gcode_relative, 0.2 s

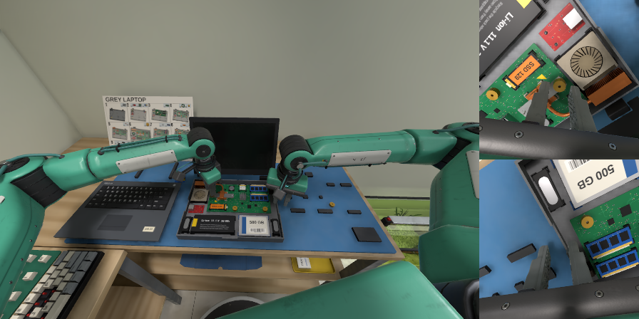R 411 -226 871, 0 0 -100, 52 85 0, 24. L 519 1 862, -1 -1 -100, 92 39 -1, 25. Base. Camera 137 -20 1335, 73 -17 -66, -23 -97 0

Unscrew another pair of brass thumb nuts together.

T1 G91 G1 X3.4 Y21.7 Z-3.3 A0.0 B0.0 C-19.3 S23.5
